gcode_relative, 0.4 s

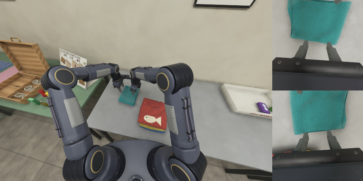R 544 18 115, 14 9 -99, 97 -23 11, 49. L 572 126 116, 7 -15 -99, -97 23 -11, 50. Base. Head 0 50. Camera 51 1 710, 64 0 -77, 0 -100 0

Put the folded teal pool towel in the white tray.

T1 G91 G1 X-43.2 Y14.1 Z-13.6 A0.0 B-2.5 C0.4 S49.4
T2 G91 G1 X-38.1 Y9.7 Z-13.6 A-0.8 B-2.2 C-0.5 S49.5
